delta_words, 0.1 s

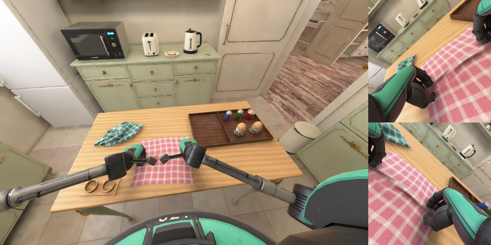R 4 551 290, -1 100 1, -19 -1 98, 24, tips 15 31 123, 21 67 125, 4 71 125, -12 69 122, -28 71 109. L -196 551 262, 0 100 2, 8 2 -100, 20, tips 15 -32 123, 21 -65 124, 4 -67 124, -12 -63 121, -27 -65 109. Base. Head -8 46. Camera 565, 0 74 68, 100 0 0

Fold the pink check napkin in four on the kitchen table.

R down 3 away 1 tipaway 0 close 9t501505499i500497500m500497500r500498500l500497500 L left 1 down 3 away 1 tipaway 0 close 2t501498500i500500500m500500500r500501500l500499500 B500500500
